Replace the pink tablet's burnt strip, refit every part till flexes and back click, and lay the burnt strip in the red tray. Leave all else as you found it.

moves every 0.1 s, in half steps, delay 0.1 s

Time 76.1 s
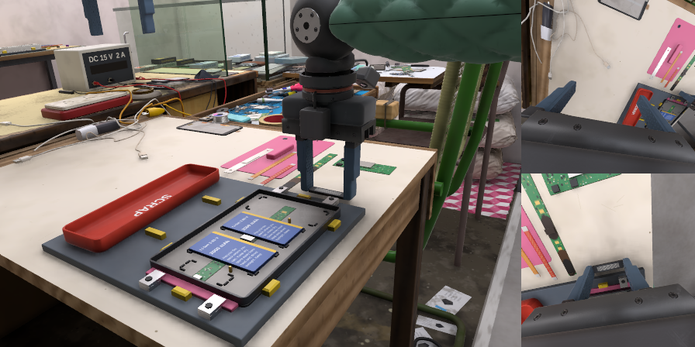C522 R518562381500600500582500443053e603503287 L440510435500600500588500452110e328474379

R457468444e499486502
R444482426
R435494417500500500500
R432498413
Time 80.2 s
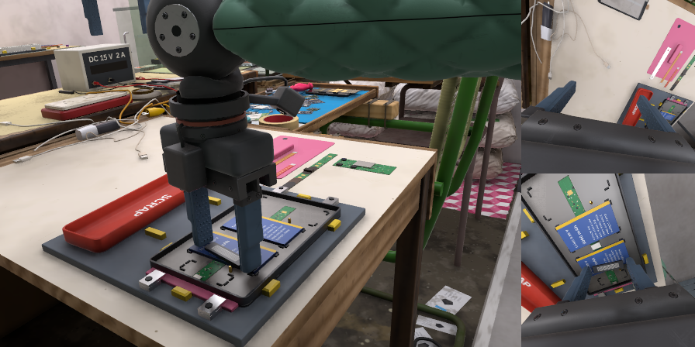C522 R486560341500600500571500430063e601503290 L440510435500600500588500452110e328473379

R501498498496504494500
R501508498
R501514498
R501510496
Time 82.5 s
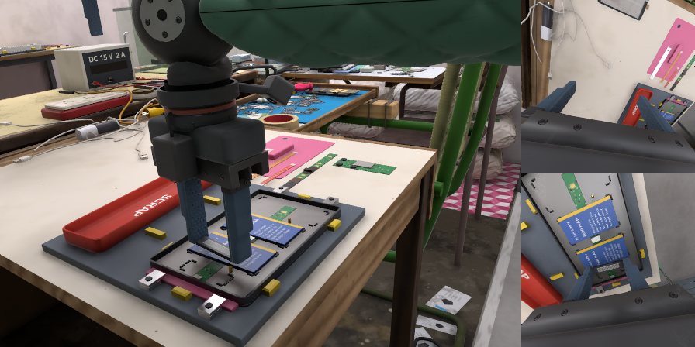C522 R485557339501600499575498434053e600501291 L440510435500600500588500452110e328473379

R487506483501484503500
R493508489
R498504495499498502500
hold
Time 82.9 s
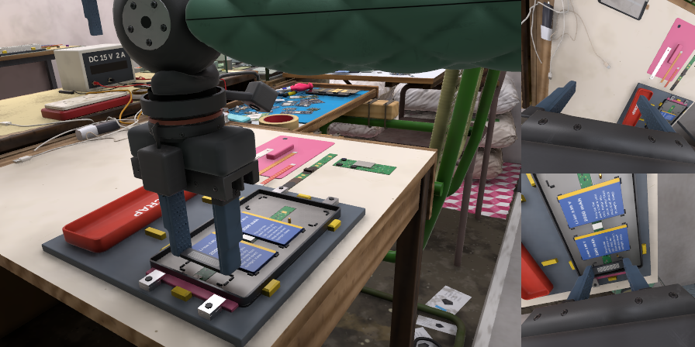C522 R482558336500600500582500443053e599502292 L440509435500600500588500452110e328473379

hold
hold
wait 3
R499502497501498498500
R499508496
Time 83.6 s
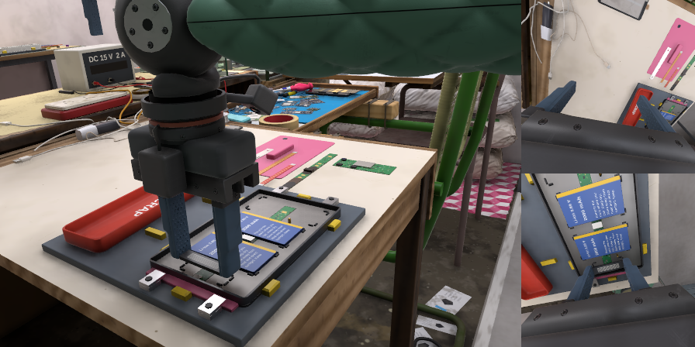C522 R482559336500600499582500443053e599502292 L440509435500600500588500452110e328473379

R501510496
R501508498
R501504498
hold
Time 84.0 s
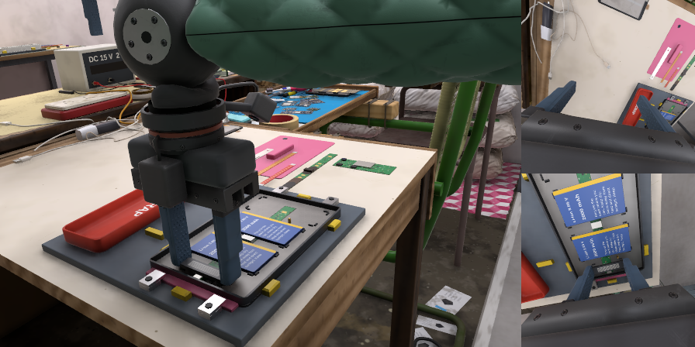C522 R482561336501600500583499443053e599503292 L440509435500600500588500452110e328473379

hold
R500500500
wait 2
R499500497
R499500496
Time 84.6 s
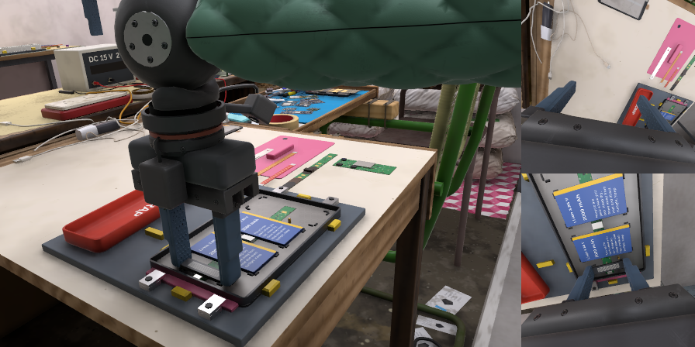C522 R482561336500600500583500444053e599503292 L440509435500600500588500452110e328473379

R501500496
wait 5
R501498498
hold
hold
hold
R501498498500500500510
R501498498500500500508
hold
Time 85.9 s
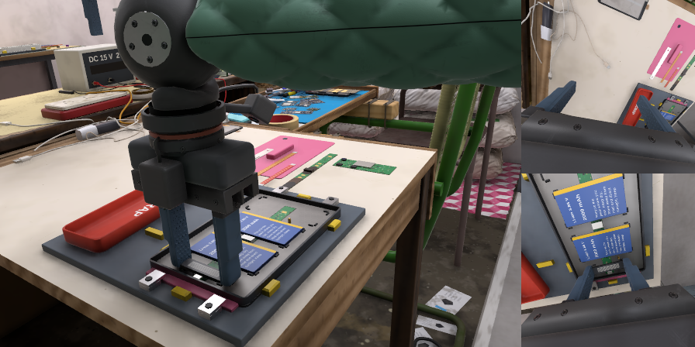C522 R482561336500600500583500444053e599503292 L440509435500600500588500452110e328473379

hold
R501494498
R501484496
R509478505
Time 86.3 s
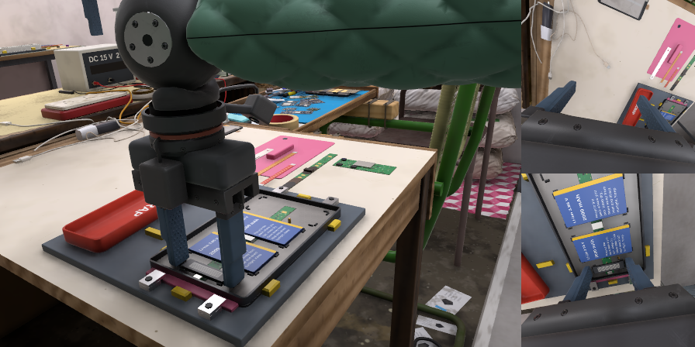C522 R482561336500600500583499444061e599503292 L440509435500600500588500452110e328473379

R525478530
R543484556
R557490572
R564494581e511498487
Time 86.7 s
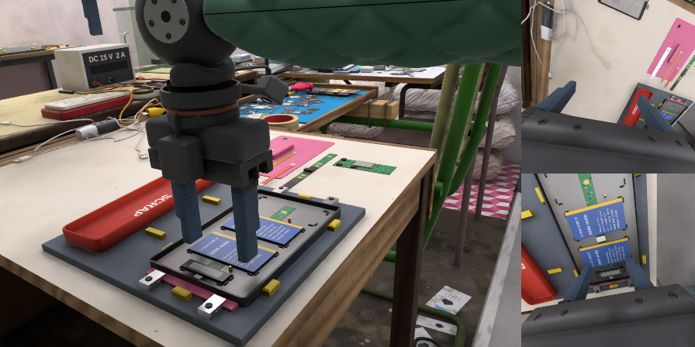C522 R486557342500600500583499444061e600501290 L440509435500600500588500452110e328473379

R567496584502500501500e508496490
R569498585
R566498582
R567496584
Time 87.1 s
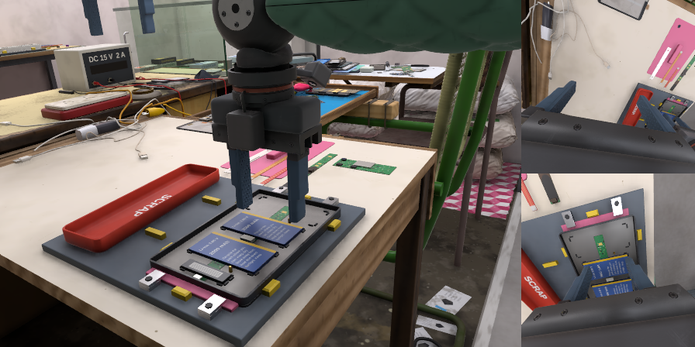C522 R500557360500600499583500444061e603500287 L440510435500600500588500452110e328473379

R565496585e492502510
R565498583e488496515
R565496583
R565496583
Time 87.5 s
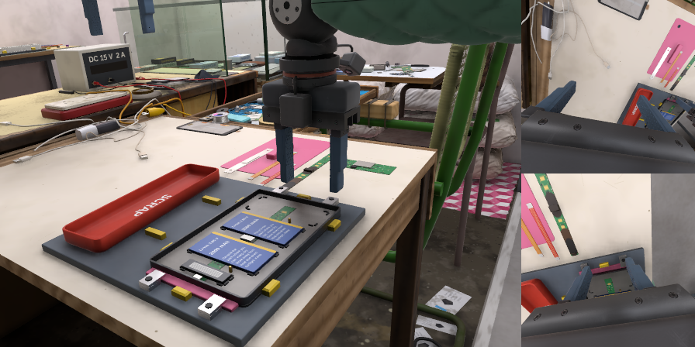C522 R514557378500600499583500444061e602500288 L440509435500600500588500452110e328473379

R565496583
R567498584e474502531
R565498583
R560498575
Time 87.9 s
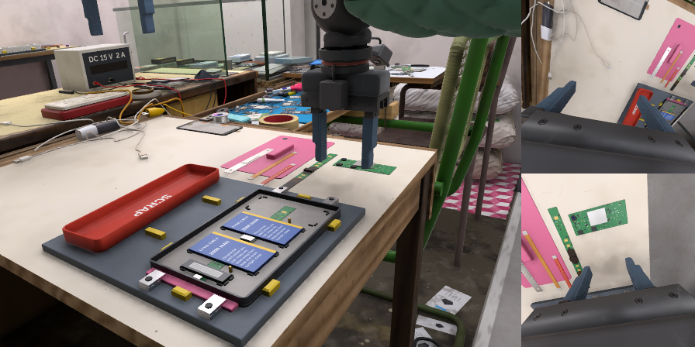C522 R527557396500600499583500443061e599499292 L440510435500600500588500452110e328473379

R547502558
R531504539
hold
hold
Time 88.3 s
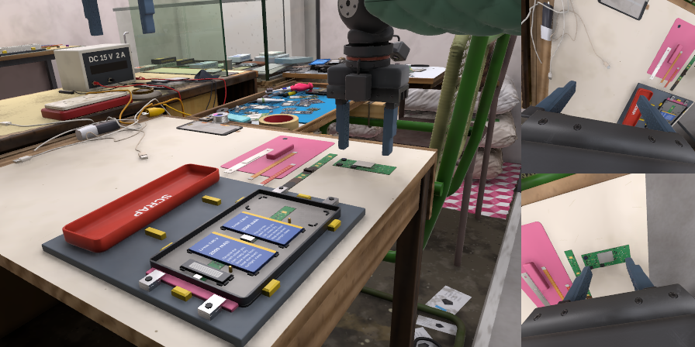C522 R537558409500600499583500443061e595500296 L440510435500600500588500452110e328473379

R501496498
R501496498
R499504497500502500477
R496522501
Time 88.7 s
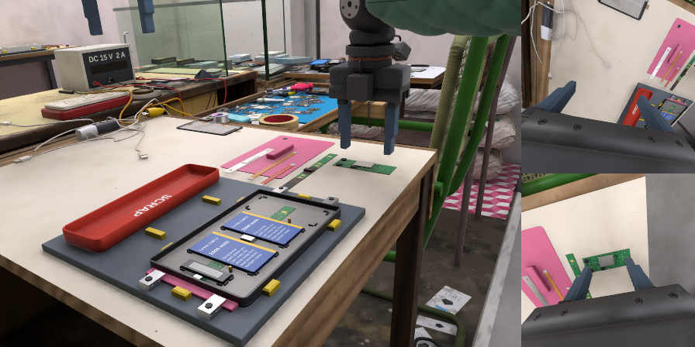C522 R538558409500600500583500444061e595500296 L440509435500600500588500452110e328473379

R497534501500500500500e484522515
R497530501e488514510
R499516497e490510509
Re490514509
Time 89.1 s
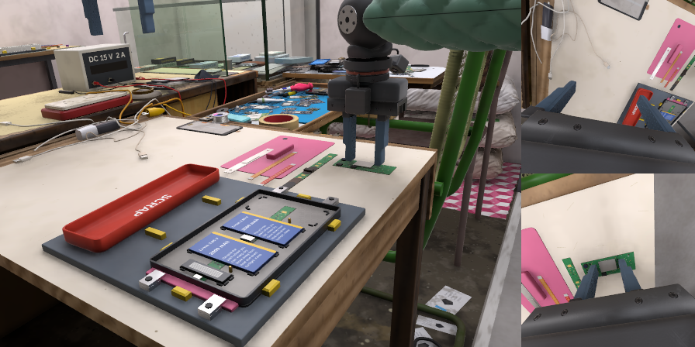C522 R537564410500600500582500443038e594502297 L440509435500600500588500452110e328472379

hold
R501498498
hold
R501498498500500500486
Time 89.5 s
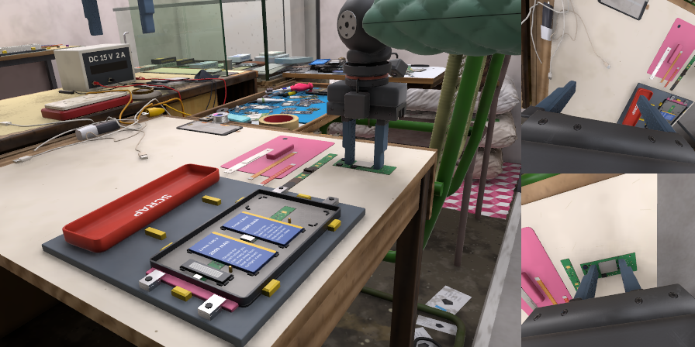C522 R537565410500600500582500443038e595502297 L440509435500600500588500452110e328473379

hold
hold
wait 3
R501494498
R501484498
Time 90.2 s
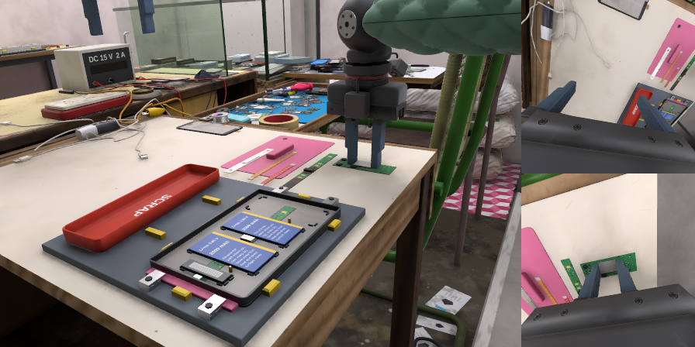C522 R537565410500600500582500443029e594502297 L440509435500600500588500452110e328473379

R495472492
R482458474
R467458456
R451470435
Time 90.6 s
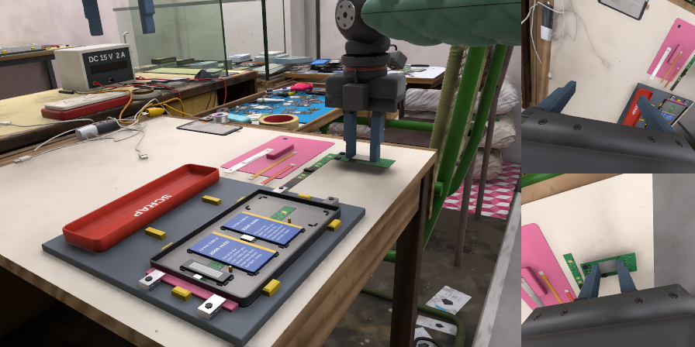C522 R535560408500600500582500443029e595501296 L440510435500600500588500452110e328473379

R440488421e514502484
R433498414e511506487
R433498414e508510490
R433498414e508510490
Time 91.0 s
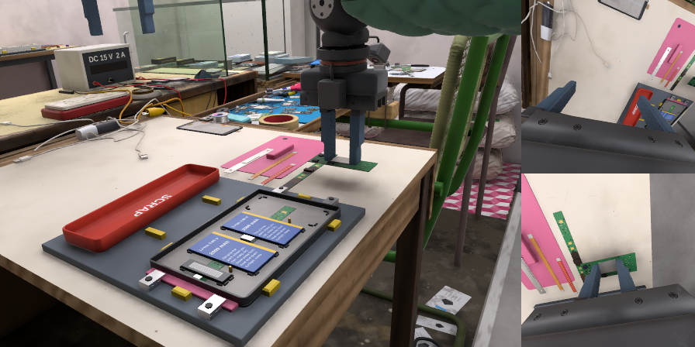C522 R524557393500600500582500443029e599499291 L440510435500600500588500452110e328473379

R432500413e504508495
R433498414
R441498423
R455508441
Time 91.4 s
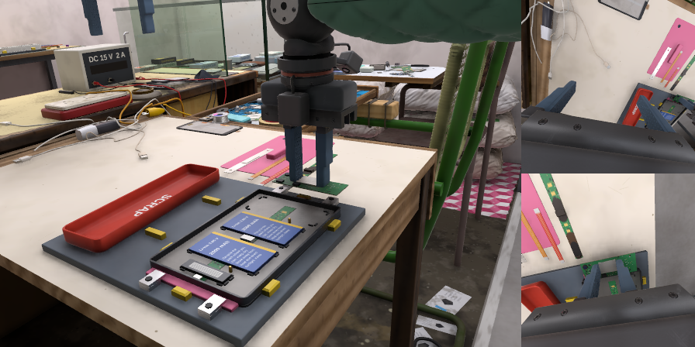C522 R510557376500600500582500443029e602499289 L440509435500600500588500452110e328473379

R471510462
R487506483
hold
R501498498
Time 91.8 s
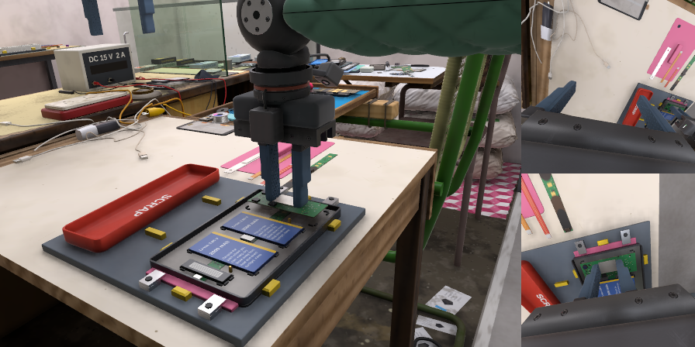C522 R503559367500600500582500443029e602501289 L440509435500600500588500452110e328473379

hold
hold
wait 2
R501502498
R501508498500498500500
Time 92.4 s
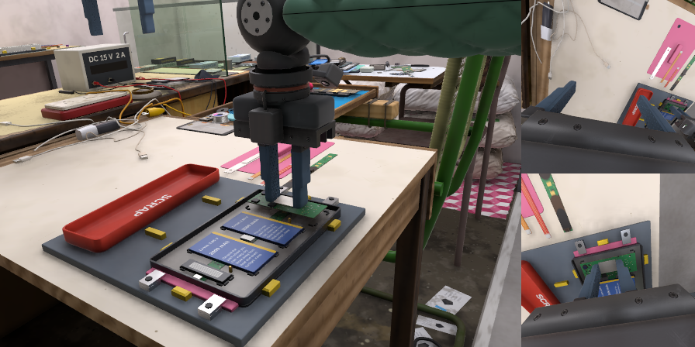C522 R503559368500600500582500443029e602501289 L440509435500600500588500452110e328473379

R499510497
R499508497
R501504498
hold
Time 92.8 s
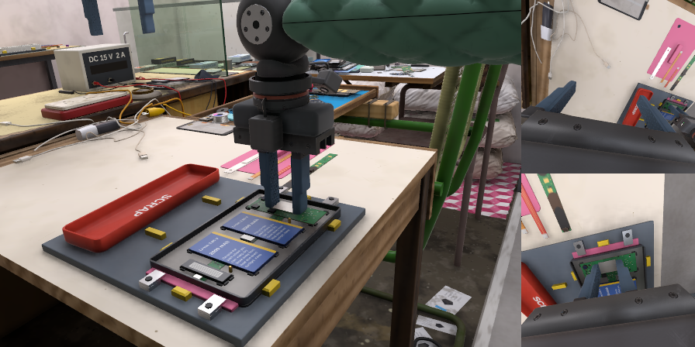C522 R503561368500600500583500444029e601503289 L440509435500600500588500452110e328473379

hold
hold
R501500496502500501510
R501500498502500501508
hold
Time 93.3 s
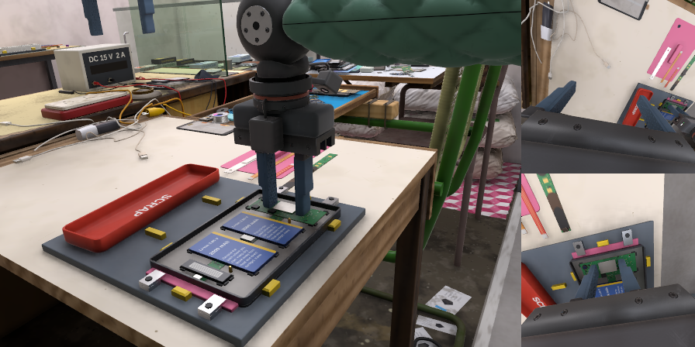C522 R503561367500600500583500444039e602503289 L440510435500600500588500452110e328473379

hold
R501494498500500500500
R501484498
R495472509
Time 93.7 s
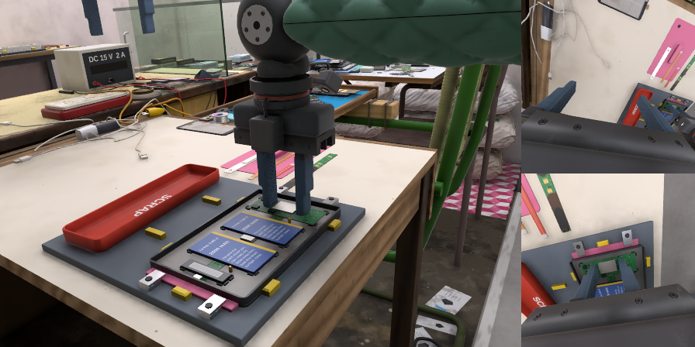C522 R503561368500600500583500444037e602503289 L440510435500600500588500452110e328473379

R486462527503500499500e480480527
R477466551506500496500
R467480573508500495500
R462494586509500493500
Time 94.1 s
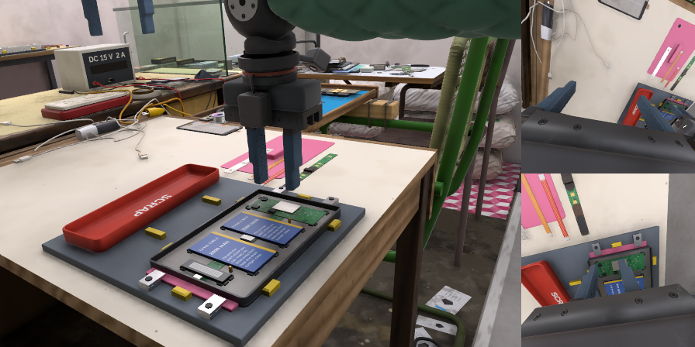C522 R500555375502600502583500444037e598499293 L440509435500600500588500452110e328474379

R460498587511500493500
R459496589511500493500e433496561
R461496590511500493500e426494563
R461496590511500493500e425498560
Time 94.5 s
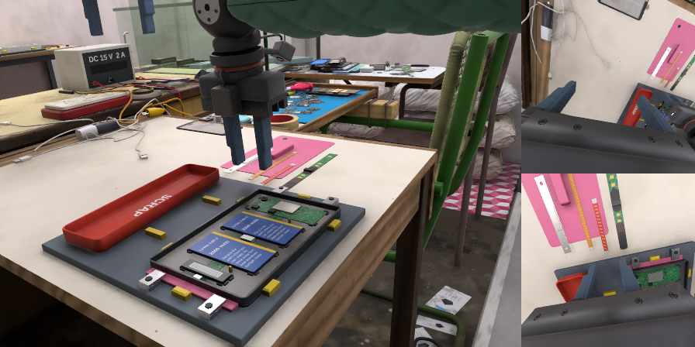C522 R491555394506599508583499444037e586497305 L440509435500600500588500452110e328473379

R462500586511500493500e427504554
R467506573510500495500e434508546 Le512514507
R477512551
R492516523504500499500
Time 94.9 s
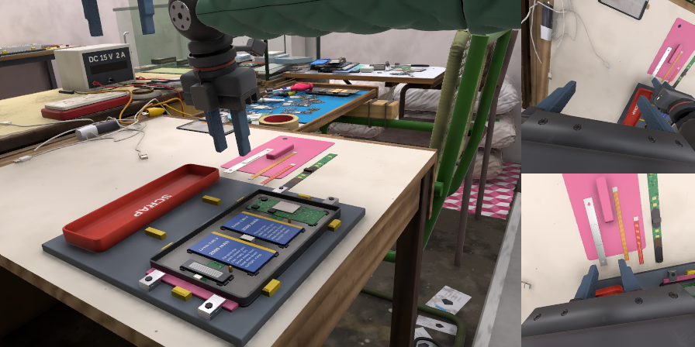C522 R484556411511598514582499443037e572496316 L440510435500600500588500452110e328474379

R499510504
hold
hold
hold
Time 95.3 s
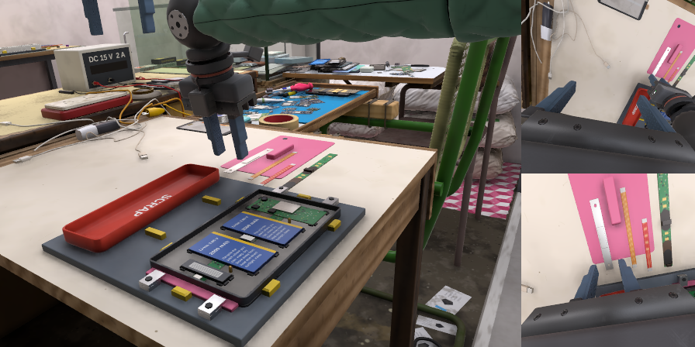C522 R483558413511598515582500443037e569497318 L440509435500600500588500452110e328473379

R501498498500500500486
hold
hold
R501496498
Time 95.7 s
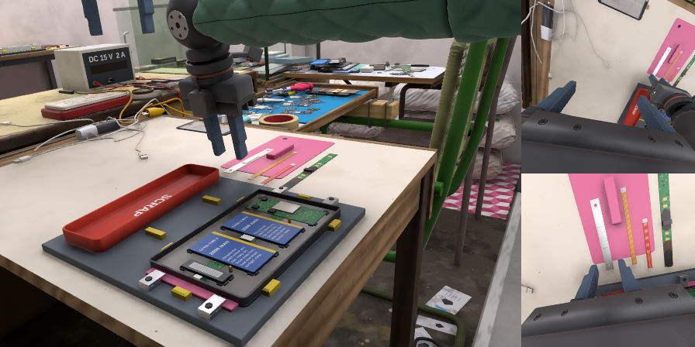C522 R483558413511598515582500443025e569497318 L440510435500600500588500452110e328473379

hold
hold
R501506498
R501526498500502500500
R501534498
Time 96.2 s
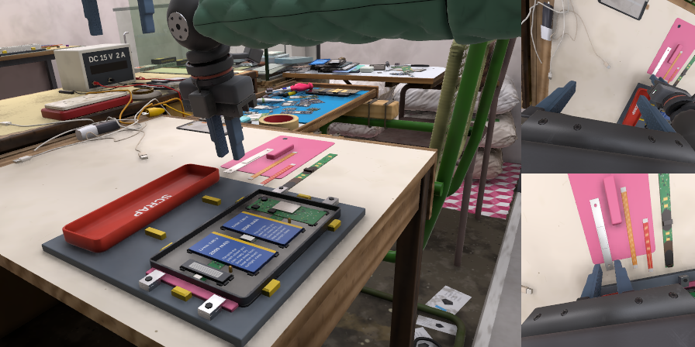C522 R483559413511598515582500443023e569497318 L440509435500600500588500452110e328473379

R501526498
R501512498
hold
hold
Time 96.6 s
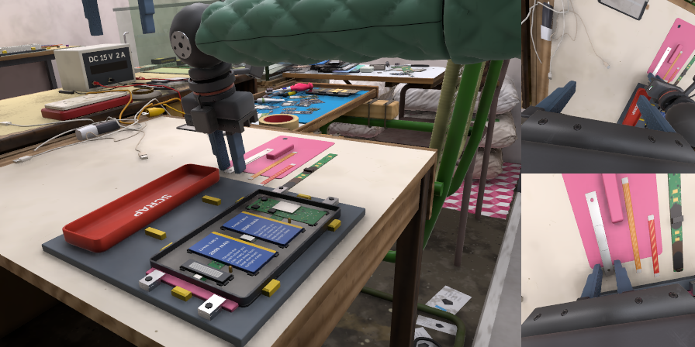C522 R483565413511598515582500443023e569501318 L440509435500600500588500452110e328473379

hold
R499498497500500500477
hold
hold
hold
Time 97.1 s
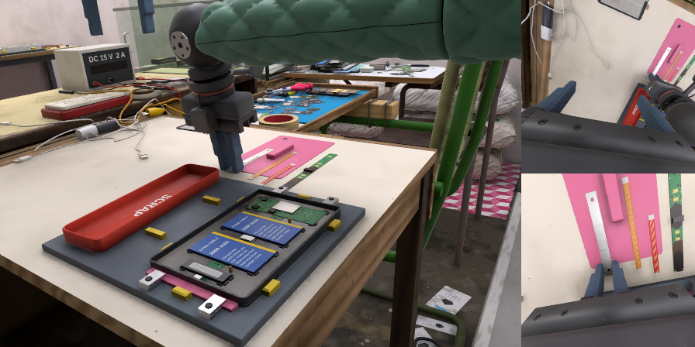C522 R483565413511598515582500443015e569501318 L440509435500600500588500452110e328473379

R501496498
R501484498
R502468494e494486504
R502450477
R503444456
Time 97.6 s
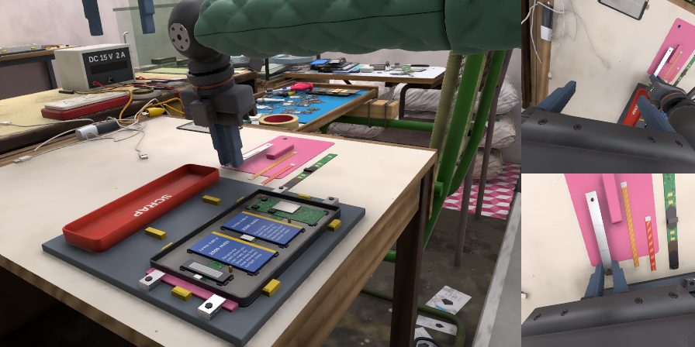C522 R483561413511598515582500443015e569499318 L440510435500600500588500452110e328473379

R505460427
R508482403
R509498388500500500500e552504462
R509498388
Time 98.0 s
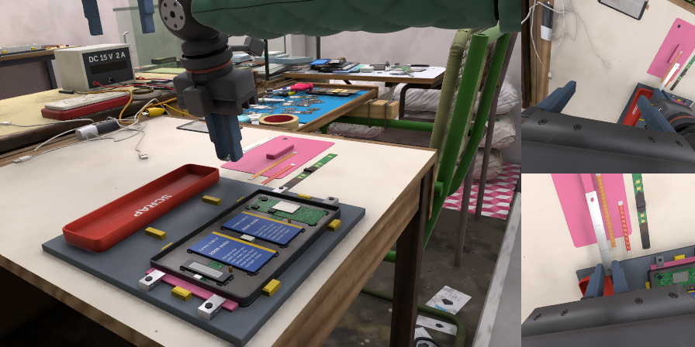C522 R484555397511598516582500443015e577495312 L440509435500600500588500452110e328473379

R508496386
R507498388
R507500388e541504464
R509500388
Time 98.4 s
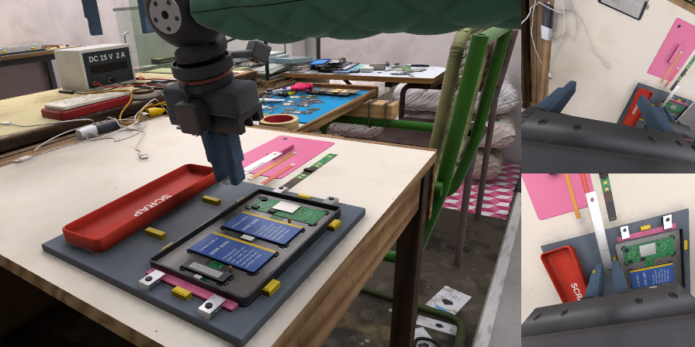C522 R486554374511598516582500443015e588495303 L440509435500600500588500452110e328473379

R509498388
R507500388
R506500389
R507502394e529508466
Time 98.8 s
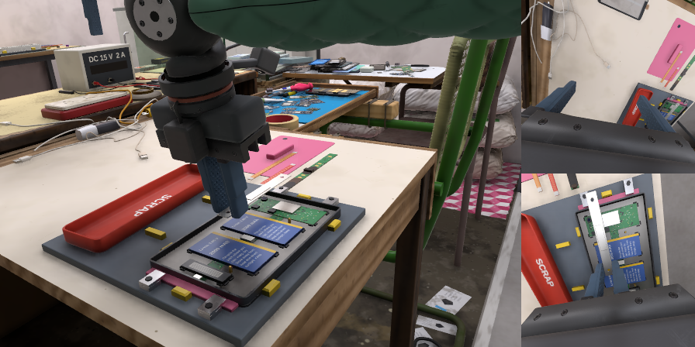C522 R487555352511598516582501443015e596495295 L440509435500600500588500452110e328473379

R506514419e522512474
R504524448e512514485
R501522475e504516495
Re501510498
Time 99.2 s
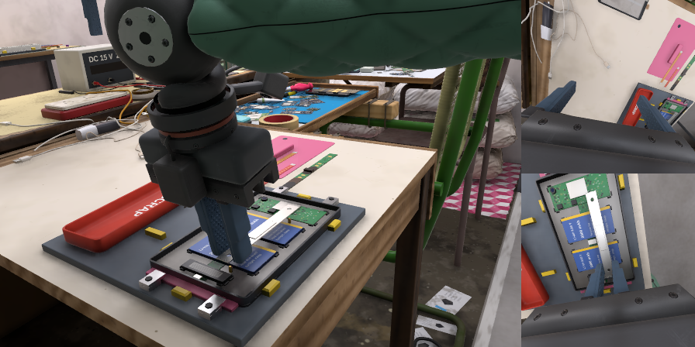C522 R488558337511598516582500443015e601497289 L440510435500600500588500452110e328473379

Le511502506
hold
hold
hold
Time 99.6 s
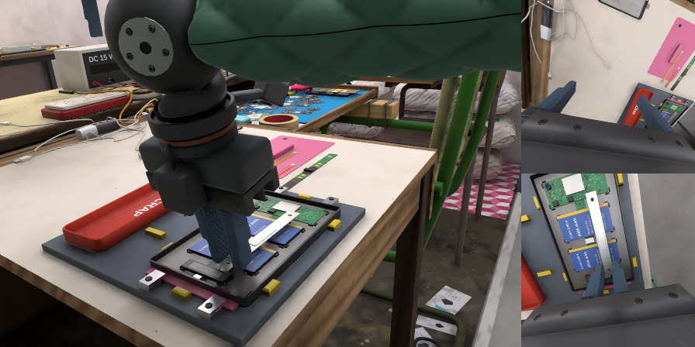C522 R489559337511598515582500443015e602499289 L440510435500600500588500452110e328473379

hold
hold
hold
R501502498500498500500
R501508498500496500500
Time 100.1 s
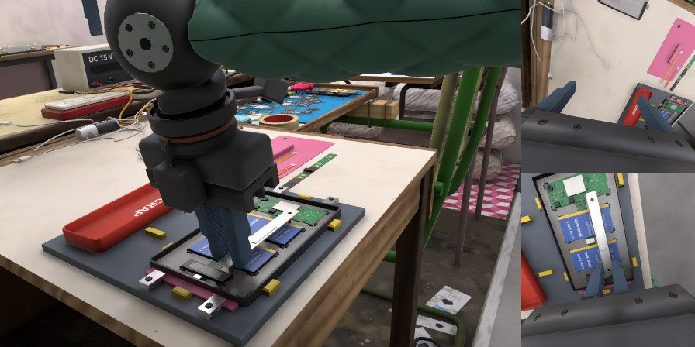C522 R488559337511598515582500443015e601498289 L440509435500600500588500452110e328473379

R501510496
R501508496
R501504498
hold
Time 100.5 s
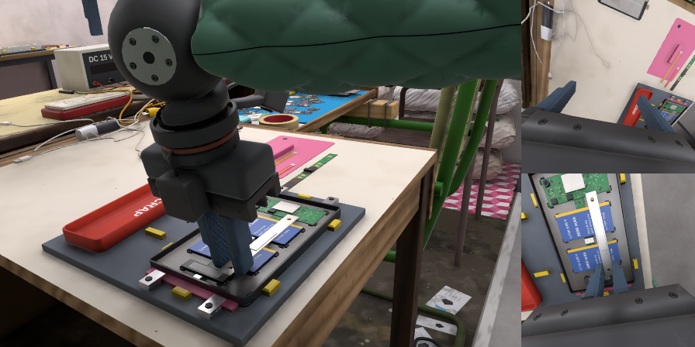C522 R489561337510598516583500444015e602500289 L440509435500600500588500452110e328473379

hold
R501498498
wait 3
R501498498500500500510
R501498498500500500508
hold
hold
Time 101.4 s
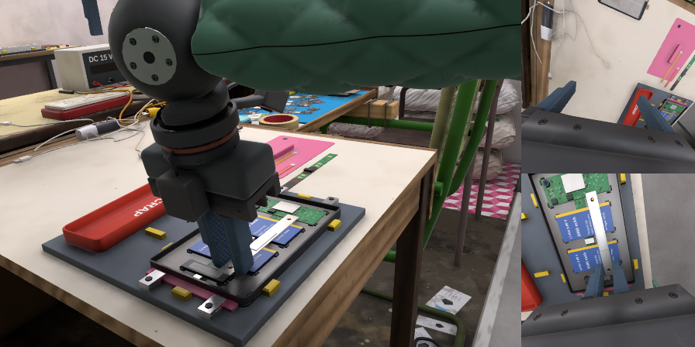C522 R489561337511598515583500444025e602500289 L440509435500600500588500452110e328473379

R501494498
R501486498
R502476507
R503468533
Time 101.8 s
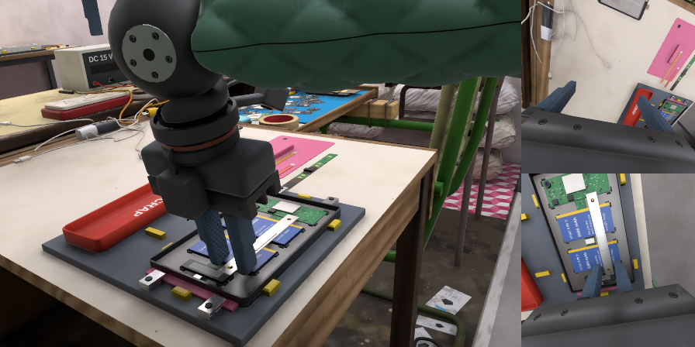C522 R489560337511598515583500444023e602499289 L440510435500600500588500452110e328473379

R505468563
R506480589
R507492605e474496531
R508498607e471496534
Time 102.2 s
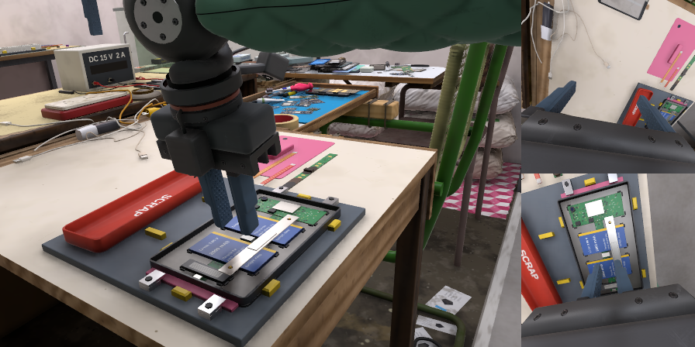C522 R489555349511598515583500444023e599496292 L440509435500600500588500452110e328473379

R510496608503502499500
R509498610
R509496610
R509498610e457504542
